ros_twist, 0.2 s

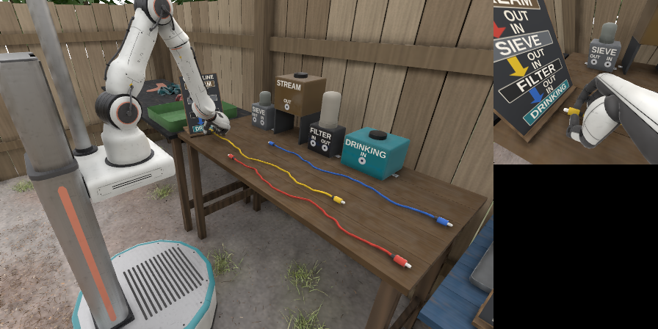R 550 223 35, -2 53 -85, 100 4 0, 3, tips 25 48 154, 27 81 156, 9 64 89, -14 60 80, -31 59 72. Base. Camera -156 -961 579, 55 69 -48, 78 -63 -1

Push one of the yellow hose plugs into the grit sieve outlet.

twist: {linear: {x: 0.028, y: -0.003, z: 0.030}, angular: {x: 0.02, y: 0.09, z: -0.17}}
gripper: {position: 0.000}
thumb: {thumb_x: 0.000, thumb_y: 0.000, thumb_z: 0.000}
index: {index_x: 0.000, index_y: 0.000, index_z: 0.000}
middle: {middle_x: 0.000, middle_y: 0.000, middle_z: 0.000}
ring: {ring_x: 0.000, ring_y: 0.000, ring_z: 0.000}
little: {little_x: 0.000, little_y: 0.000, little_z: 0.000}
cmd_vel: {linear: {x: 0.000, y: 0.000}, angular: {z: 0.00}}
